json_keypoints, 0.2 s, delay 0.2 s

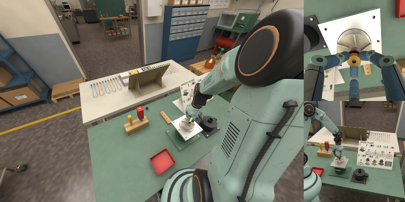R 325 -171 218, 0 -1 -100, 53 85 0, 21, tips 0 -19 145, 16 9 146, -16 9 146. Base. Camera 45 185 790, 66 -22 -72, -31 -95 0
{"arm": {"points": [325.0, -170.5, 337.9, 314.6, -188.5, 218.0, 336.1, -153.9, 217.8], "thumb": [0.0, -18.6, 145.3], "index": [15.7, 8.9, 146.0], "middle": [-16.4, 8.6, 145.6]}, "base": [0.0, 0.0, 0.000]}

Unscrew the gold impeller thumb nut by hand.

{"arm": {"points": [325.8, -171.0, 338.9, 330.5, -183.5, 219.0, 320.3, -159.3, 218.9], "thumb": [0.0, -4.8, 138.5], "index": [-4.0, -2.4, 134.1], "middle": [3.5, -1.2, 133.8]}}
